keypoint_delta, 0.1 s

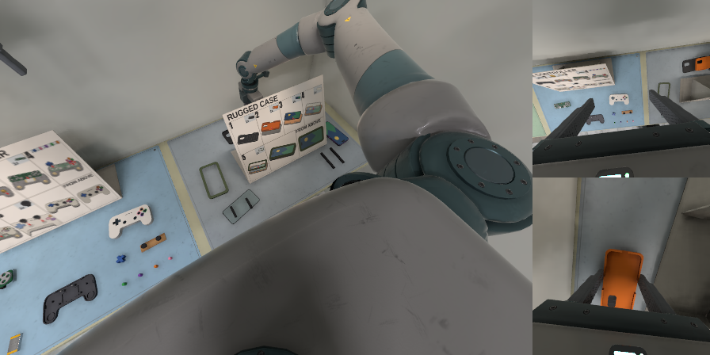R -64 652 652, 0 100 0, 55 0 -84, 80. L -575 228 334, 0 100 0, 85 0 52, 128. Base. Head -32 63. Camera 696, 0 89 45, 100 0 0

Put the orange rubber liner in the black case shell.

R478507486502500494500500506 L500500500 B500500500
